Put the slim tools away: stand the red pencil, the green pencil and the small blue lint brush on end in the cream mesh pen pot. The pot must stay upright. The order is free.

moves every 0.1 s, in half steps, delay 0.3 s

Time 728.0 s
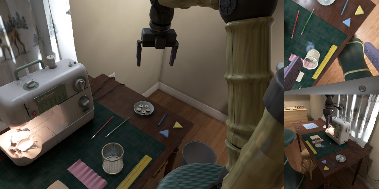C540 R519614426500600499599500512110e551533357

hold
R504506503
R508516507498502501491
R515538517492508502500
R523560527486512502479
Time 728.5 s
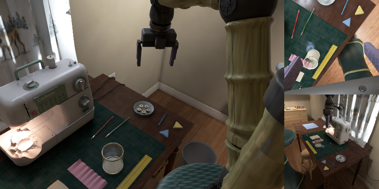C540 R520615426500600499599500512110e551534357

R531578534481516502500
R535586537479520503477
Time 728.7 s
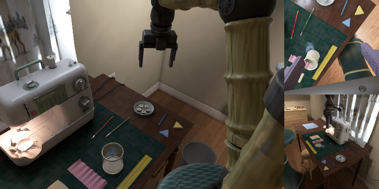C540 R521618428499600497600501509101e551535360

R536590539476522505500
R536590539474524506480
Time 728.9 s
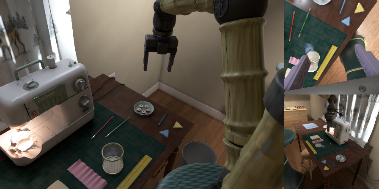C540 R524627432498599490600503504080e551540368

R535590537472526506500
R534588535471526505493
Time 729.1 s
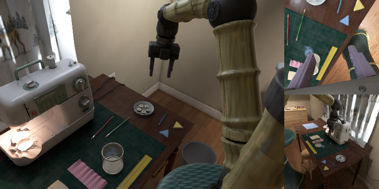C540 R528637436495598481600504495058e552547377

R531590534473524504500
R529592535474524506500
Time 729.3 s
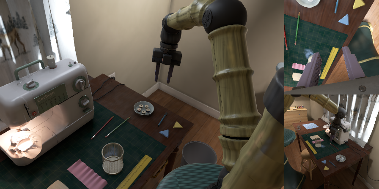C540 R532646440490595472599505485039e553556387

R531592534474526506500
R530594532476524505500
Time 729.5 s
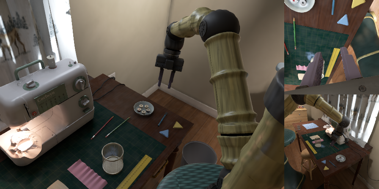C540 R535656443486592463597505475032e556567395

R523594527478520504500
R518588520481516502500
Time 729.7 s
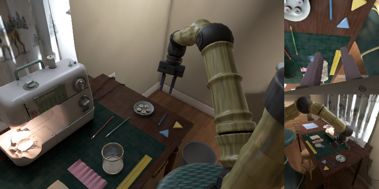C540 R539666447480587455594504466032e559580403

R512570512487512501500
R504546505494508501500
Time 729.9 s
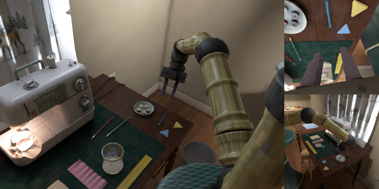C540 R542676450475583449591502458032e562595408

R500522500
R500508500
